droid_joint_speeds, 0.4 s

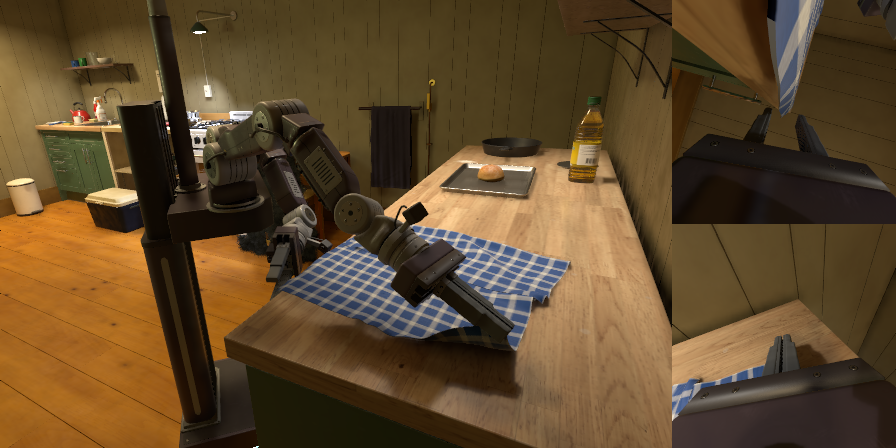R joints 68 61 67 147 15 -152, 369 -839 970, 47 -77 -43, -85 -52 0, 2. L joints -72 80 58 125 52 -56, 110 -506 907, -38 -91 -17, -6 -16 99, 42. Torso joints 639. Camera 52 -1214 1297, 24 90 -35, 96 -28 -5

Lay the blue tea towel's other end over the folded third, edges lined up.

[0.00, 0.00, 0.00, 0.00, 0.00, 0.00, 0.97, -0.01, 0.03, -0.08, -0.04, -0.03, 0.07, 0.69, 0.000]
